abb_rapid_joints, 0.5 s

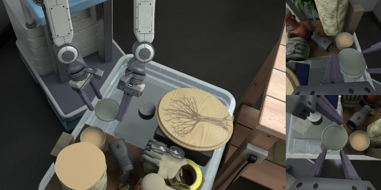R joints 16 36 127 87 15 51, 683 -237 845, 32 17 -93, 47 -88 0, 44. L joints -30 56 88 92 18 65, 785 -197 848, 33 -55 -77, -86 -51 -1, 0. Torso joints 697. Camera 1211 -491 1807, -40 36 -84, 57 82 8
T_ROB_R: MoveAbsJ [16.2,36.3,127.5,87.3,14.8,50.7], vmax, fine, tool0;
T_ROB_R: g_MoveTo 44.1;
T_ROB_L: MoveAbsJ [-30.4,56.1,88.2,91.8,17.7,64.9], vmax, fine, tool0;
T_ROB_L: g_MoveTo 0.0;
Set_torso [697.2];

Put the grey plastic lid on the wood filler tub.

T_ROB_R: MoveAbsJ [19.1,38.5,120.4,79.6,11.4,54.3], vmax, fine, tool0;
T_ROB_R: g_MoveTo 44.0;
T_ROB_L: MoveAbsJ [-32.4,63.6,75.4,93.1,20.1,67.8], vmax, fine, tool0;
T_ROB_L: g_MoveTo 0.2;
